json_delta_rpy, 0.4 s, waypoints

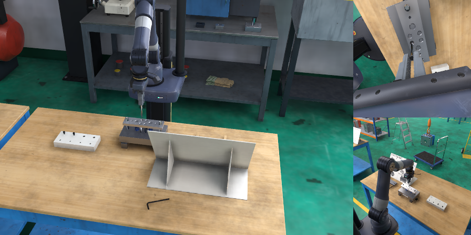R 507 72 1038, 0 0 -100, 100 2 0, 10. Base. Camera 1956 489 1969, -82 -14 -56, -18 98 2

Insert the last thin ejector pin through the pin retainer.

{"arm": {"position": {"x": -0.7, "y": 0.4, "z": -35.8}, "rotation": {"roll": 0.0, "pitch": -0.1, "yaw": 0.0}, "grip": 0.00}}
